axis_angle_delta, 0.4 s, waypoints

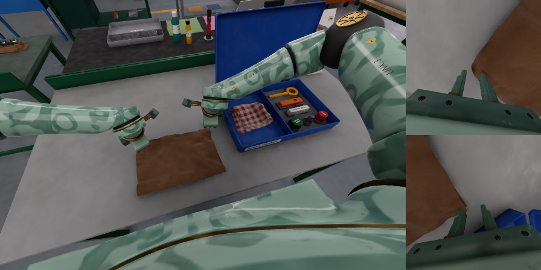R 495 -133 64, 36 0 -93, 92 -19 35, 34. L 460 147 69, 32 18 -93, -86 -35 -36, 31. Base. Head -15 58. Camera 128 -18 555, 51 -14 -85, -26 -97 0

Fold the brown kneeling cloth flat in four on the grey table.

right position: -0.2 -0.1 0.0; rotation: 0.23 0.27 -0.93 17.8; gripper: 3.7
left position: -2.4 -4.3 0.0; rotation: -0.03 0.25 -0.97 17.6
base: 0.0 0.0 0.0
head: 0.1 -0.1
